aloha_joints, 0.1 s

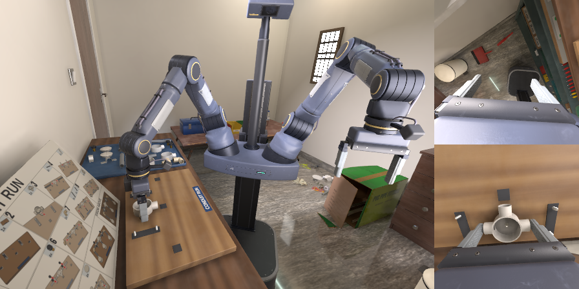R joints -7 47 -31 83 4 49 37, 532 -323 39, 0 0 -100, 81 59 0, 102. L joints 2 21 -1 84 -20 75 3, 485 300 235, 0 0 -100, 0 -100 0, 110. Torso joints 533. Base. Camera 1002 16 478, -91 -19 -36, -22 98 4
[0.032, 0.366, -0.016, 1.460, -0.356, 1.315, 0.045, 1.00, -0.117, 0.825, -0.550, 1.453, 0.074, 0.849, 0.639, 0.93, 0.533, 0.000, 0.000, 0.000]

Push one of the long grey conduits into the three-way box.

[0.032, 0.365, -0.016, 1.461, -0.356, 1.314, 0.045, 1.00, -0.127, 0.808, -0.555, 1.454, 0.069, 0.866, 0.643, 0.99, 0.533, 0.000, 0.000, 0.000]
